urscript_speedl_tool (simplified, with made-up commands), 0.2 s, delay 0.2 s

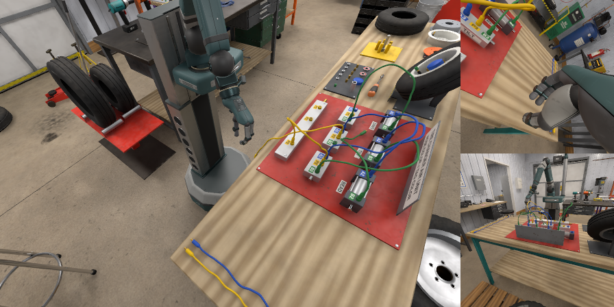R -8 517 486, -16 98 -13, 57 -1 -82, 25, tips 15 26 125, 24 67 125, 6 67 126. Base. Camera 1570, -7 78 62, 100 8 0

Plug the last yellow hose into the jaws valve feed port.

speedl(in_tool([-0.173, 0.117, 0.095, -0.03, 0.08, 0.50]), a=5)
rq_move(233)
set_thumb([0.001, 0.022, 0.000])
set_index([0.000, -0.019, 0.000])
set_middle([0.000, -0.023, 0.000])
set_base([0.000, 0.000, 0.00])
